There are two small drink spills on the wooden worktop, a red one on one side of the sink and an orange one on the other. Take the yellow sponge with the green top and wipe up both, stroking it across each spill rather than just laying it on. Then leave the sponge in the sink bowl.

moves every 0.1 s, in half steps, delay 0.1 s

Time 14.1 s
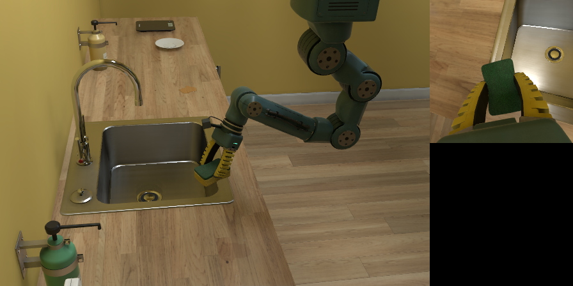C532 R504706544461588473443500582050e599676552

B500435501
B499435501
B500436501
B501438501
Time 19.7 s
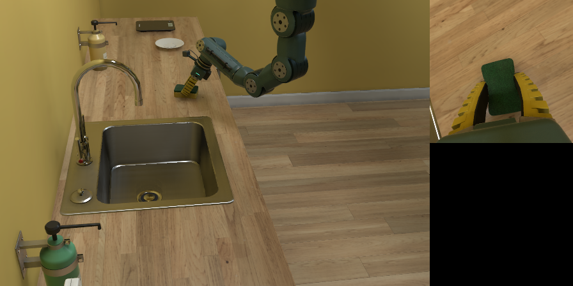C532 R477717702449586507513500599050e546677636

R503454418
R509470405499498498500
R510482400499498498500
R511486394499500498500
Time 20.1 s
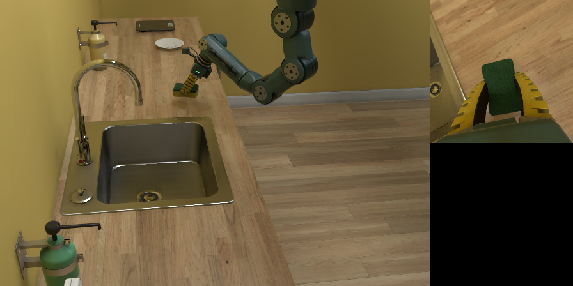C532 R478709684450586507513499599050e553679626

R511488394499500498500
R510488397
R511488401497498499500
R510490418
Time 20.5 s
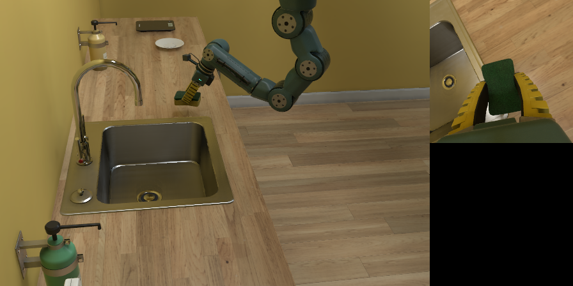C532 R481706659451587507513499599050e568680614

R507492442499500498500
R502494470
hold
R499498498
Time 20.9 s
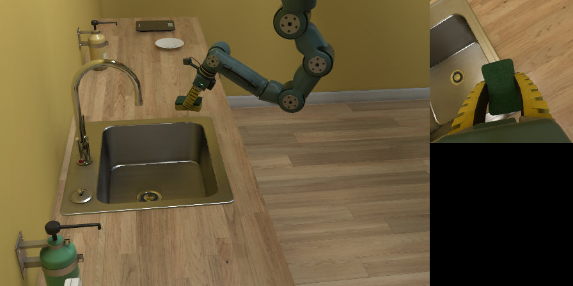C532 R482705651452587507513499599050e572679613

hold
hold
hold
R489500473
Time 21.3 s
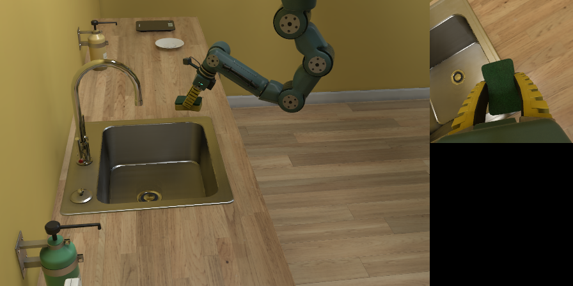C532 R482705651452587506513500599050e572679613

R476500446499500503500
R466500424
R461500413
R456504406499498503500
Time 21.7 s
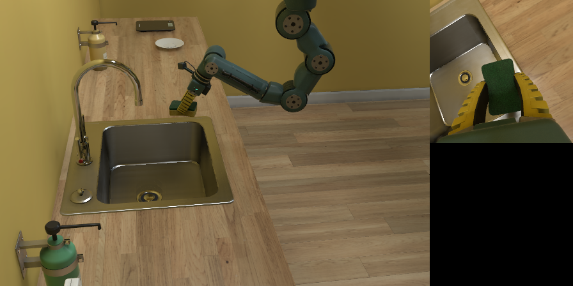C532 R476705638451587507513500599050e573679614

R456512406
R456528414499500503500
R453544423
R455564441499498503500
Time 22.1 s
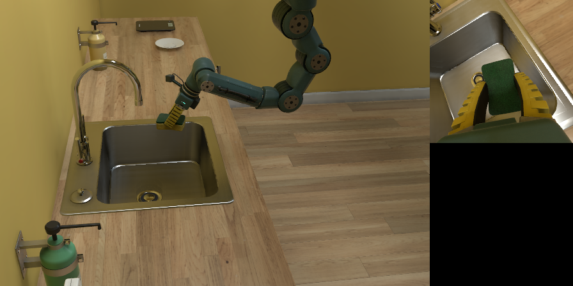C532 R465711616450586507513500599050e566681616

R458580459
R464592476
R468598488
R472600497
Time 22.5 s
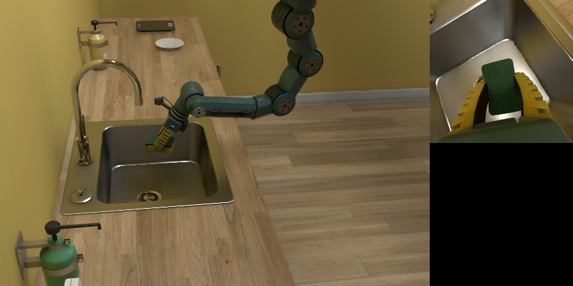C532 R457728610449586507513500599050e562683614

R471600500
R471600500
R473594499
R481576501
